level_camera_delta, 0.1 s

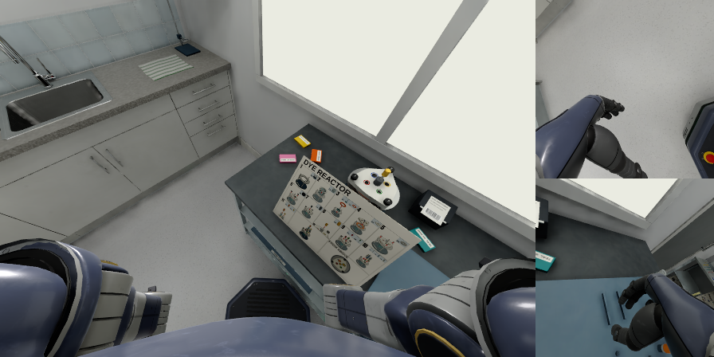R 559 593 -15, 1 100 0, 100 -1 2, 34, tips 15 22 124, 23 70 125, 6 71 125, -10 40 66, -21 39 60. L -467 976 -57, 43 81 -40, 71 -57 -41, 96, tips 15 12 123, 21 -106 124, 4 -106 125, -13 -107 122, -28 -104 102. Base. Camera 1570, 0 82 57, 100 0 0

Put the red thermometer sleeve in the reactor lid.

R516512448500505500501t500501500i499500500m500499500r500501499l500500500 L500500500 B500500500
